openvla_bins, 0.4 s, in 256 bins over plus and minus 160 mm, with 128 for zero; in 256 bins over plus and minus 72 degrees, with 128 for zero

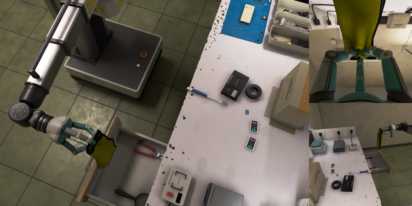R -205 128 807, 93 36 -4, 35 -92 -16, 7, tips 0 -17 143, 15 6 143, -1 -1 145. Camera 1242, 0 -38 -93

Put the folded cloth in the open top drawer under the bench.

128 140 158 128 128 128 30 128 128 128 128 128 128 128 128 128
